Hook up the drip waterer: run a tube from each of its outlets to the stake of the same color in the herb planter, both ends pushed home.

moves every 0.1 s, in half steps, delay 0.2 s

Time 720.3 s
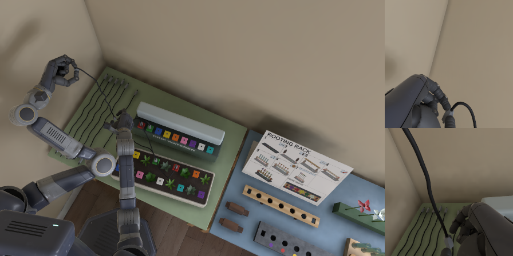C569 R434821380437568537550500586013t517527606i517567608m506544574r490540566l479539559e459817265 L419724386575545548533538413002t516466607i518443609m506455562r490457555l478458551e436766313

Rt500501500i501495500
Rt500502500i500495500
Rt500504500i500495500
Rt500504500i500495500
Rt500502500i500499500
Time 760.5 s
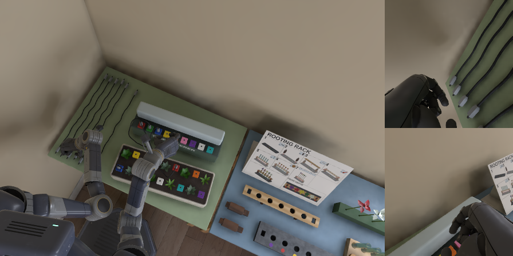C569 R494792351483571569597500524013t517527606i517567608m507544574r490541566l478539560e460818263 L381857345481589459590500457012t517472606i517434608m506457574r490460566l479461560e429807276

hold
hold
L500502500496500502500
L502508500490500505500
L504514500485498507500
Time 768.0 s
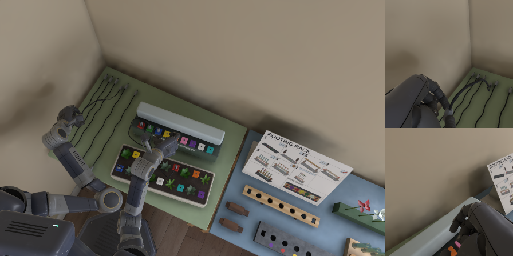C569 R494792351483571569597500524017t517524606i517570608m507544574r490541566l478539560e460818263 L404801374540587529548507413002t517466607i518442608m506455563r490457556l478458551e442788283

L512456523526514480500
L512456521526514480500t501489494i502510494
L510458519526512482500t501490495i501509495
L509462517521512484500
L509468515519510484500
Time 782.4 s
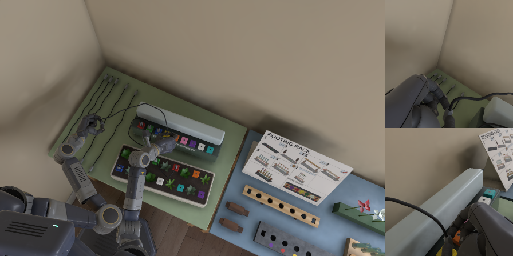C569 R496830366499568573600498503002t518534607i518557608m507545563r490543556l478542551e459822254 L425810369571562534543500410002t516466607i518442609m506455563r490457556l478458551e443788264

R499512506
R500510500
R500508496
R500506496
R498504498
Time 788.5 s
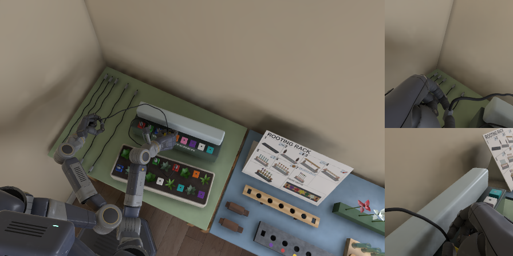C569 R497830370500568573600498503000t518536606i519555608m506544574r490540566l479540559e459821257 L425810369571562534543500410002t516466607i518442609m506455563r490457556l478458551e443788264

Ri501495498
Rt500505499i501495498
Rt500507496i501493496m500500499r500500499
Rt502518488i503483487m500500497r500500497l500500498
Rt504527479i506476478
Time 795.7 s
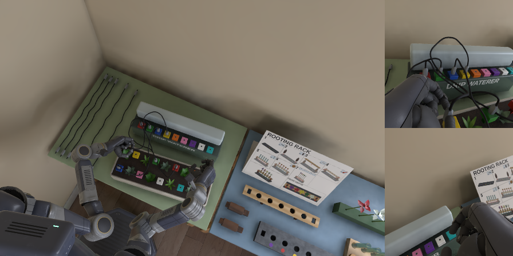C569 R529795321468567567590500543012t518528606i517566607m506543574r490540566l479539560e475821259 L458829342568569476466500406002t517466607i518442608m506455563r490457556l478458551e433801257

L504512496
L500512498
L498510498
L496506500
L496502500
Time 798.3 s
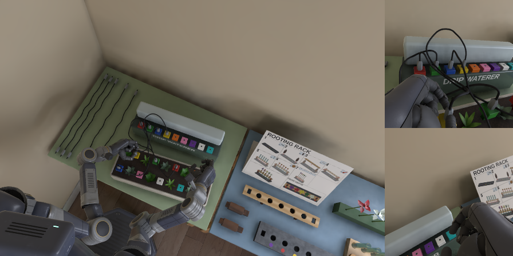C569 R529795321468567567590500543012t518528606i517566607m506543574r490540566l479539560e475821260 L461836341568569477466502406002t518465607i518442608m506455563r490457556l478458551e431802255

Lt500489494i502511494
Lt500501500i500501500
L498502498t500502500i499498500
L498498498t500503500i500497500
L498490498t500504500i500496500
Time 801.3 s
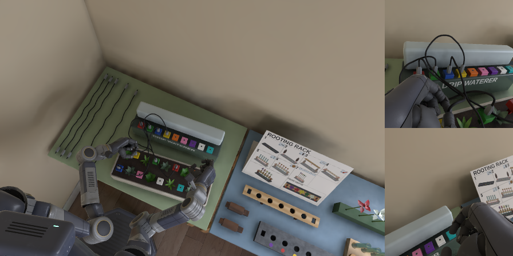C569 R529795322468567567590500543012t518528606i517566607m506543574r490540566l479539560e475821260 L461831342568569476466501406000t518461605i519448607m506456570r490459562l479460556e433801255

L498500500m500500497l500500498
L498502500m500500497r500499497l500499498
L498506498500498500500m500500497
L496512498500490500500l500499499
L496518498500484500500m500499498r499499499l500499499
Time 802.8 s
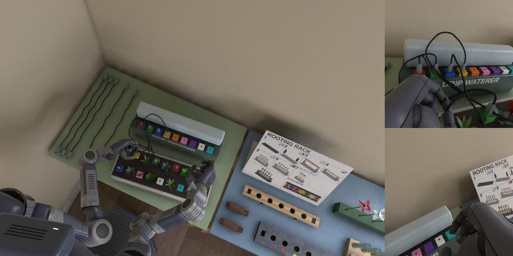C569 R529795321468567567590500543012t518528606i517566607m506543574r490540566l479539560e475821260 L462833341570569480471502404000t519461603i520448605m506455563r490457556l478458551e432802254

L492516503498514502500t501485493i503516492m500500502r500500502l501501501
Lt501487495i503514494m500500502l501501502
Lt500490497i502511496m500501503r500501502
Lt500493498i501508497m500501503r500501502l500500502
Lt500494499i501506498m500500502
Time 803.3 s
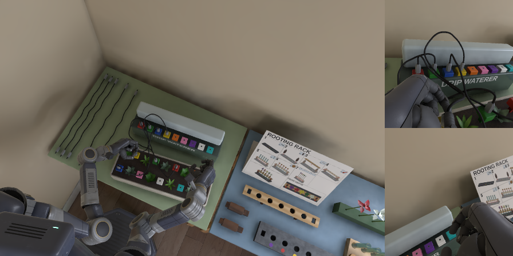C569 R529795321468567567590500543012t518528606i517566607m506543574r490540566l479539560e475821260 L462833341569569477466502406000t518462604i519448606m506455565r490458558l478459553e431802255

L492512501t499497500i499503499m500500503r500500502l500500502
L492506501t499503501i497496500m500500505r500500502l501502503
L494502501t499507503i498489501m500500506l500501503
L490498501t498509503i498488501m500500502r500500502
L471494506t497508503i498490501m500500502r500500502l500500502
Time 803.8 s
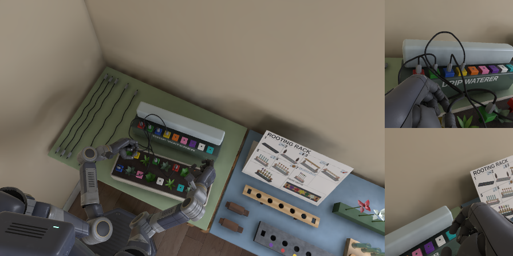C569 R529795321468567567590500543012t518528606i517566607m506543574r490540566l479539560e475821260 L462833342568569476466501406000t519464605i519446607m507456571r490459561l479460556e432802255

L453492512t499503499i499496500m500500502
L461494511r500500502l501500502
Li500501500r500500502
Lt500499499
Lr500501501
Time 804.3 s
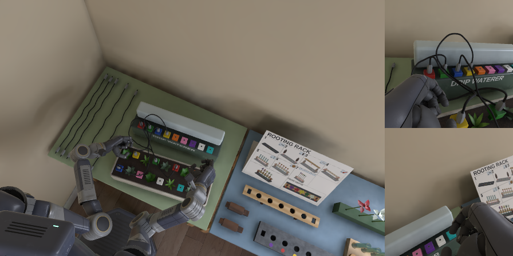C569 R529795322468567567590500543012t518528606i517566607m506543574r490540566l479539560e475821260 L454832344568569476466501406011t517472607i517435608m507456574r490459564l479461559e431804259

Lr500501501
hold
Rt500499500i500501500 L494496499t500501501i500498500
L486488503
L477478506i500499500
L469468509t500501500
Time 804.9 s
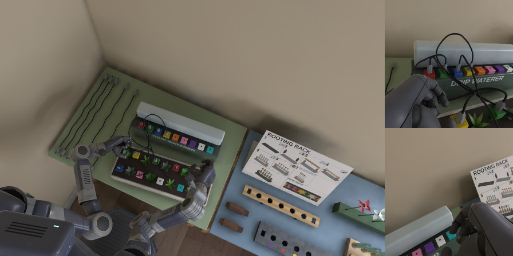C569 R529795321468567567590500543012t518528606i517566607m506543574r490540566l479539560e475821260 L454832344568569476466501406010t517471606i517435608m507456574r490460566l479461559e431804259

L459460513
L450450516e506498553
L442446517498498502500e505496561
L437450515496492506500e503496558
L437460509495486514500e500496542
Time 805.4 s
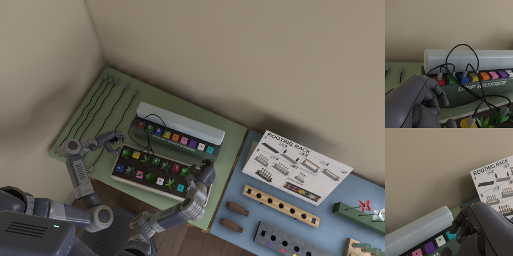C569 R529795321468567567590500543013t518527606i517567608m506543574r490540566l479539560e475821260 L445822347568570476466501406012t517472607i518434608m507456575r490460566l479461559e431805268

L448476502492480519500
L456490496490476523500
L458498492488476523500
L458500494490476523500
L458500496490476525500
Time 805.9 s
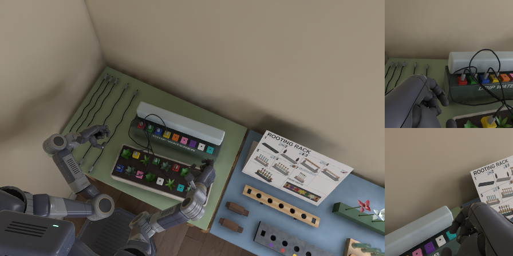C569 R529795322468567567590500543013t518527606i517567608m506543574r490540566l479539560e475821259 L430814350561577481481491402012t517472607i518434608m507456575r490460566l479461559e431804276

L458502496488476525500
L458504496488476525500
L460506495490476525500
L460510495490476525500
L458512496490476523500
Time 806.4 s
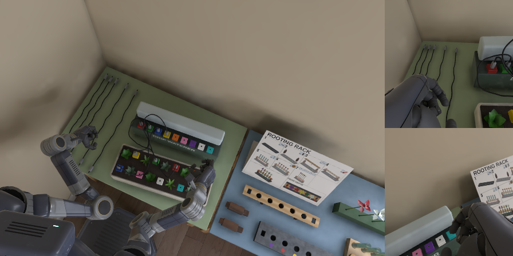C569 R529795322468567567590500543013t518527606i517567608m506543574r490540566l479539560e475821259 L418815349545588485508479403012t517472607i518434608m507456575r490460566l479461559e430806276

L458514496490474523500
L458518496490474525500
L460520497488476525500
L460524497488476525500e494506497
L458528496490476525500e492508495
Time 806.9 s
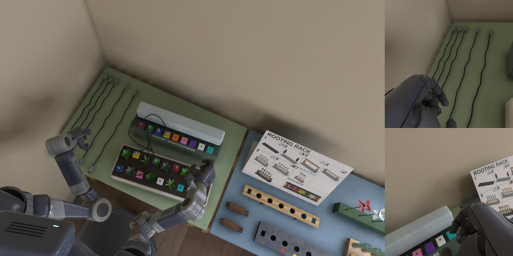C569 R529795322468567567590500543013t518527606i517567608m506543574r490540566l479539560e475821259 L406819348528595485536475410012t517472607i518434608m507456575r490460566l479461559e427808275

R494498501 L458530496490476523500
R485498509500502500500 L458532496490476523500
R474496520500504500500 L458534496490476525500
R464496527498506500500 L458538496488474525500
R455496534498508500500 L460540499488474523500
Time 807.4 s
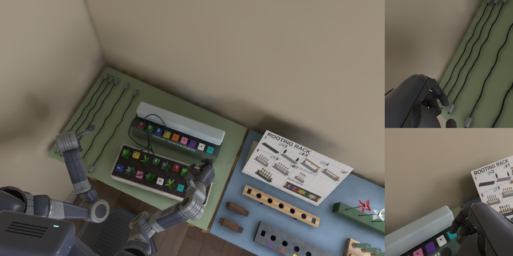C569 R528795323468567567591500542013t518527606i517567608m506543574r490540566l479539560e474821259 L395827347510597479561477424012t517472607i518434608m507456575r490460566l479461559e425811275

R446494542498508498500 L460542499490476523500
R438494547498510498500 L458542498490476525500
R433494552498512500500 L458544496490476525500
R433494554498512500500 L462544497490478523500
R435494553498510498500 L464542497490478519500
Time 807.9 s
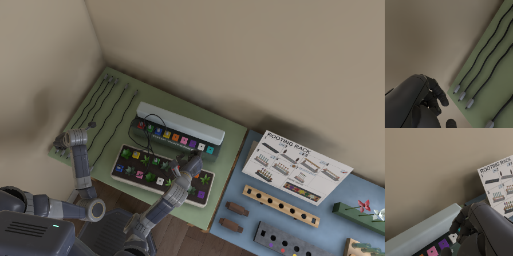C569 R515794333474569568593500536013t518527606i517567608m506543574r490540566l479539560e468822258 L383838346494595469582487444012t517472607i518434608m507456575r490460566l479461559e420814276

R442494545498508498500 L470542497492482517500
R451494538498508500500 L478546498495486514500
R459496531498508500500 L484546499497492508500
R466498525498506500500 L492540497500496504500
R476498518 L498528498
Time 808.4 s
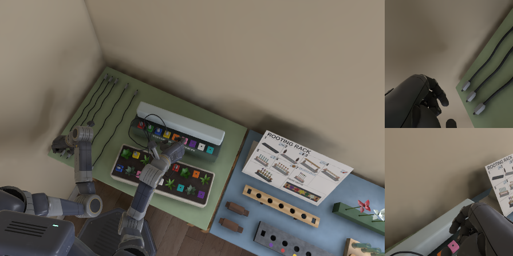C569 R499793347481570569596500526013t518527606i517567608m506543574r490540566l479539560e461819261 L374850346484590459592498460012t517472607i518434608m507456575r490460566l479461559e416816279

R489498507 L500512498500500500500e504496500
L500502498
hold
hold
hold
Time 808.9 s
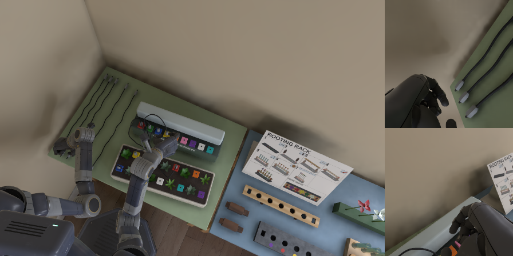C569 R494792351483571568597500524013t518527606i517567608m506543574r490540566l479539560e459818263 L373857346483589458593500462012t517472607i518434608m507456575r490460566l479461559e415817279

hold
hold
R502500496
hold
hold
hold
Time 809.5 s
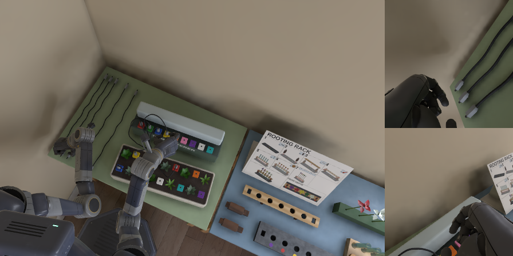C569 R494792351483571568597500524013t518527606i517567608m506543574r490540566l479539560e459818263 L373857346483589458593500462012t517472607i518434608m507456575r490460566l479461559e415817279

L500502498500506500500
L500504498498512502500
R498498498 L498504496498516502500
L498506496498522502500
L498508496498526502500
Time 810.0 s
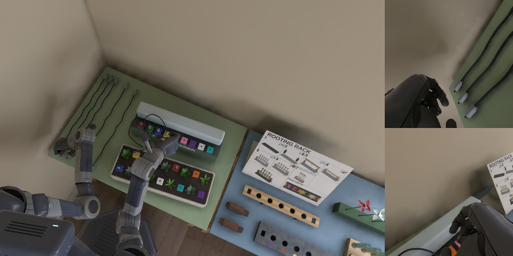C569 R494792351483571568597500524013t518527606i517567608m506543574r490540566l479539560e459818263 L373857346480589458590500457012t517472607i518434608m507456575r490460566l479461559e414818277

L498510496496530504500
L496510496496532504500
L497512494496534504500
L499512494496534504500
L498510496498532504500e446516473
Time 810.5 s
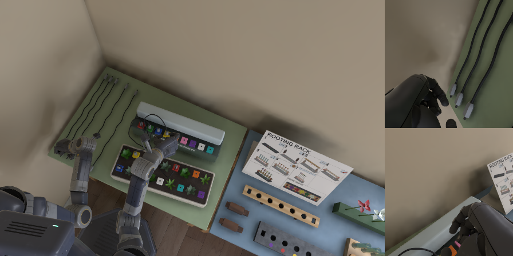C569 R494792351483571568597500524013t518527606i517567608m506543574r490540566l479539560e459818263 L372860345465586463573501431012t517472607i518434608m507456575r490460566l479461559e402824267

L498508496498528502500e446514479
L498510496496524502500
L498514496498520502500e449508492
L498518498498514502500e460504493
L498520498500508500500e486500495
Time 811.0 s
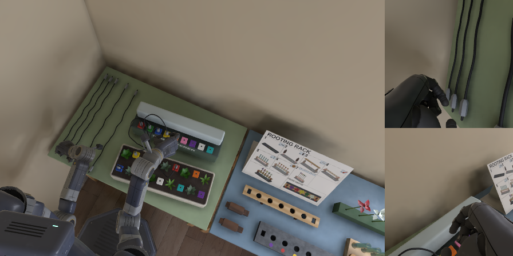C569 R494792351483571568597500524013t518527606i517567608m506543574r490540566l479539560e459818263 L371863345455584471555500416012t517472607i518434608m507456575r490460566l479461559e389827262

L500522496e507498493
L507518493
L511512491
L513508493
L513508493498498500500
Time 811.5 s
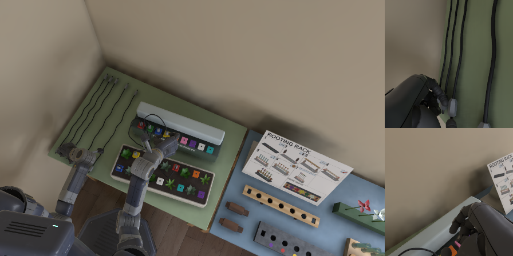C569 R494792351483571568597500524013t518527606i517567608m506543574r490540566l479539560e459818263 L372868344453584473550500413012t517472607i518434608m507456575r490460566l479461559e386827260

L509506493496490502500
L506504497494484501500
L504502500494480501500
L506500503492476503500
L506502503492472503500
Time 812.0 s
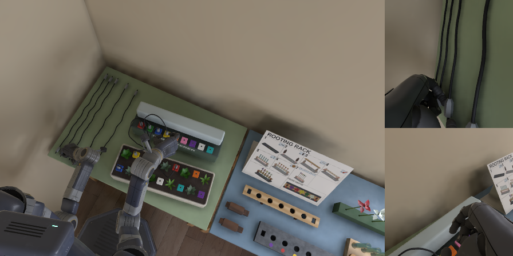C569 R494792351483571569597500524013t518527606i517567608m506543574r490540566l479539560e459818263 L374870344455582465559498419012t517472607i517434607m507456575r490460566l479461559e395826263

L506502504492470503500
L506502503490470503500
L504502502490472503500
L504504502490472503500e545470558
L504504502490472501500
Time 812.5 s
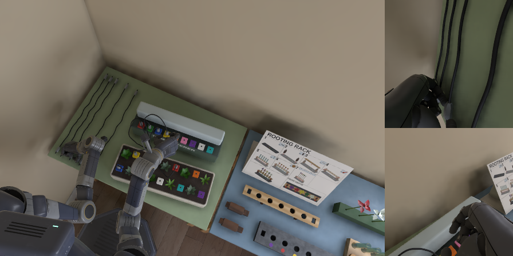C569 R494792351483571569597500524013t518527606i517567608m506543574r490540566l479539560e459818263 L376870344464578448577494437012t517472607i517434607m507456575r490460566l479461559e410821274

L506504501490470501500i500499501
L506504501490470503500
L504504500492476503500
L502504498496486500500
hold
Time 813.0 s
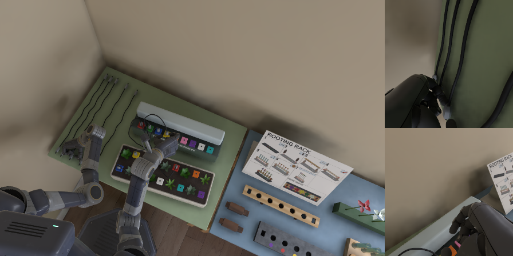C569 R494792351483571568597500524013t518527606i517567608m506543574r490540566l479539560e459818263 L377869345477571434592492460012t517472607i517433608m507456575r490460566l479461559e417813290

Li500501501
hold
Lt501495500i501505501
Li501505500
Lt500496500i501506500
Li501506500
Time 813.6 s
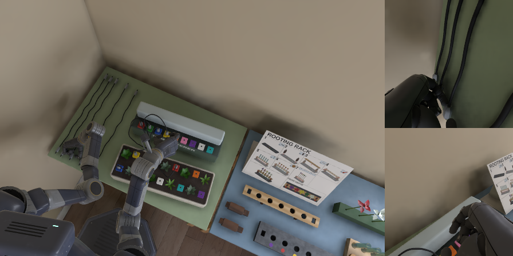C569 R494792351483571569597500524013t518527606i517567608m506543574r490540566l479539560e459818263 L377869345480571433593492464008t518469607i518436608m507456575r490460566l479461559e418812293

Lt500499500
Lt500499500i501505500
Lt500498500i501505500
Lt500500499i500502499
Lt501488493i502512493m500500498r500500498l500500499
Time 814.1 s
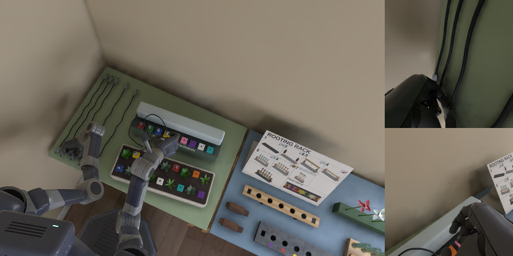C569 R494792351483571568597500524013t518527606i517567608m506543574r490540566l479539560e459818263 L377869345480571433593492464004t518467607i518440608m507456575r490460566l479461559e418812293

Lt503478485i505521485m500500497r500500497l500500497
L502502496t504473481i506524481m500500497
L502496496m500500497r500500497
L502492496t504472480i506525481m500500497r500500497l501499498
Lt503474482i505524483m500500497l501499498
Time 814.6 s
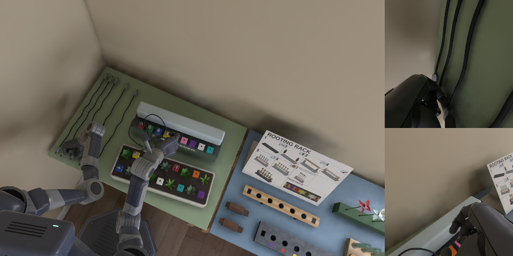C569 R494792351483571568597500524013t518527606i517567608m506543574r490540566l479539560e459818263 L377869345480571432593492464002t518466606i518442607m507456572r490460563l479460557e418812293

Lt502478485i504521486m500500497r500500497l501499498
L498498496t501483489i503518489m500500497l500500498
Lt500487492i502513492m500500497r500499497l500500498
Lt501487492m500500497l500500498
Lm500500497r500499498l500499498
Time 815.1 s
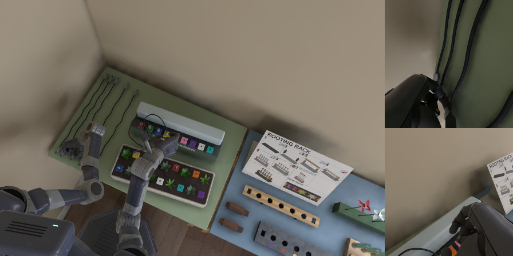C569 R494792351483571569597500524013t518527606i517567608m506543574r490540566l479539560e459818263 L377868344480571432593491464001t518465607i520442608m507456566r490459559l479460553e418812293

Lt502486492i500514491m500500497r499499498
R500500498 Lt502484491i499515490m500499498l500499499
Lt502485491r499499499l500499499
Lt502487492i503513492r500499499
hold
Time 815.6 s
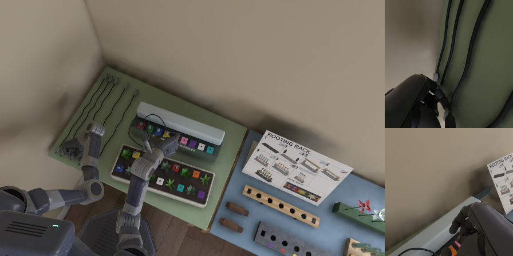C569 R494792351483571568597500524013t518527606i517567608m506543574r490540566l479539560e459818263 L377869344480571432593492464002t518465607i519442608m507455563r490458556l478458551e418812293

Lr500499500
hold
hold
hold
hold
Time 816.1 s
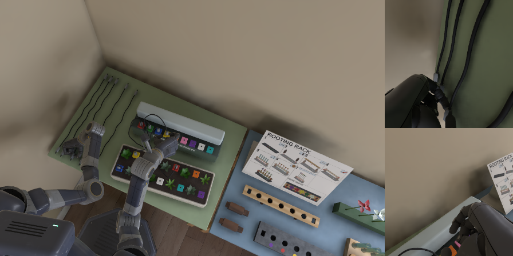C569 R494792351483571568597500524013t518527606i517567608m506543574r490540566l479539560e459818263 L377868344480571432593491464002t518466606i518442608m507455563r490457556l478458551e418812293

Rt499497500i499502500 L500486498
L500470498t501489494i502511494
Ri500502500 L500454500i502510494
Ri500501500 L502444502502502498500t501490495e516488495
L509440507511506493500t501491495i502509495e521488488
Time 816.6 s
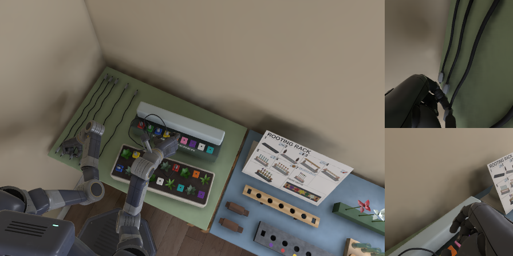C569 R494792351483571568597500524016t517525606i517569608m506543574r490540566l479539560e459818263 L377864344480571432593491464002t518466607i518442608m507455563r490457556l478458551e418812292

L513442513519510488500
L517444517523514484500i502508495
L518444520526514482500i501508495
L520444522528514480500
L520446522528514480500t501492496
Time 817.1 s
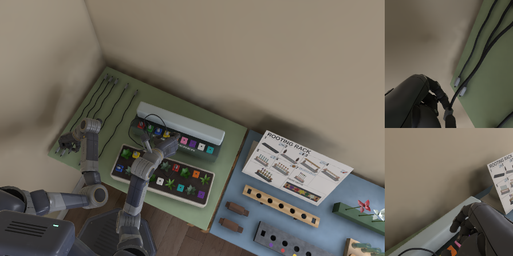C569 R494792351483571568597500524017t517524606i517569608m506543574r490540566l479539560e459818263 L381849349483582445588488455002t518466606i519442608m507455563r490457556l478458551e423810288

L518448520528516480500
L518448520528516480500e515488487
L518448520528514480500
L518448520528514480500
L518448522528514480500
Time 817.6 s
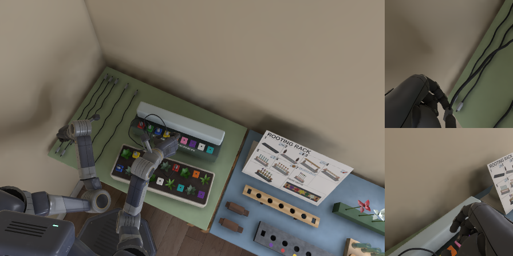C569 R494792351483571569597500524017t517524606i517569608m506543574r490540566l479539560e459818263 L387834357496596473577486438002t518466606i518442608m507455563r490457556l478458551e427807282

L518448522528514480500
L518448522528514480500
L516450519528516480500
L516450519528516480500
L516450521528514480500
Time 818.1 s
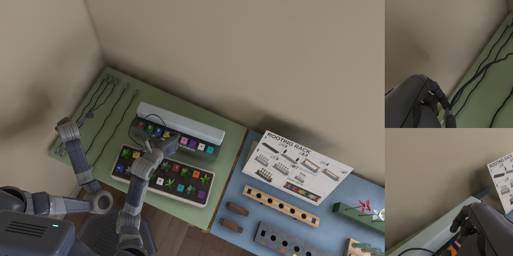C569 R494792351483571568597500524017t517524606i517569608m506543574r490540566l479539560e459818263 L392821363510599496567490426002t518466606i518442608m507455563r490457556l478458551e429806282

L516450521528514480500
L516450521528514480500e509488509
L516450521528514480500e509488509
L518450522528514478500e507490513
L518452522528514480500e503494512
